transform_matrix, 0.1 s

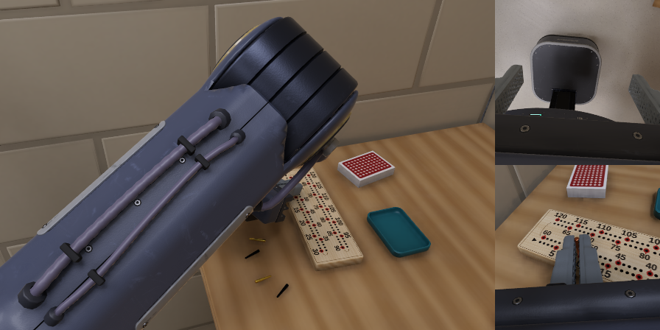R 414 -675 44, 26 -89 -38, -96 -28 0, 4. L 443 -49 292, 0 0 -100, 0 -100 0, 110. Camera -83 -354 532, 72 -34 -60, -41 -91 2
right matrix: 0.105 -0.960 0.260 0.414 -0.367 -0.280 -0.887 -0.675 0.924 -0.003 -0.381 0.044; gripper: 0.004
left matrix: 1.000 0.001 -0.002 0.443 0.001 -1.000 0.002 -0.049 -0.002 -0.002 -1.000 0.292; gripper: 0.110

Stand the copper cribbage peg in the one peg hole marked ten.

right matrix: 0.106 -0.960 0.260 0.414 -0.366 -0.281 -0.887 -0.677 0.924 -0.002 -0.381 0.042; gripper: 0.000
left matrix: 1.000 0.001 -0.001 0.443 0.001 -1.000 0.001 -0.049 -0.001 -0.001 -1.000 0.292
